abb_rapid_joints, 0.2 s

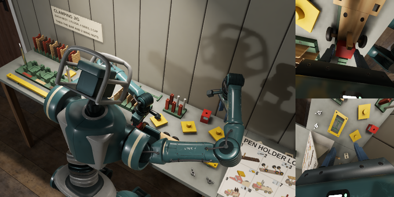R joints 145 68 -125 95 -71 101 -110, 422 -409 1085, 9 1 -100, 72 69 7, 57. L joints 91 4 -95 109 -88 97 16, 303 -19 871, 0 21 -98, -100 -1 0, 60. Torso joints 325. Base. Camera -514 -564 1983, 63 38 -68, 54 -84 4
T_ROB_R: MoveAbsJ [145.4,67.7,-124.7,94.7,-70.8,101.2,-110.1], vmax, fine, tool0;
T_ROB_R: g_MoveTo 56.6;
T_ROB_L: MoveAbsJ [90.8,4.0,-95.5,108.8,-87.8,96.6,15.6], vmax, fine, tool0;
T_ROB_L: g_MoveTo 60.3;
Set_torso [325.1];
Set_base [0.0,0.0,0.0];

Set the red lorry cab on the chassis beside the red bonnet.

T_ROB_R: MoveAbsJ [142.9,65.6,-124.7,94.4,-70.9,96.9,-100.0], vmax, fine, tool0;
T_ROB_L: MoveAbsJ [92.6,4.2,-93.3,108.9,-85.2,98.2,16.0], vmax, fine, tool0;
Set_base [-0.1,-0.1,0.0];
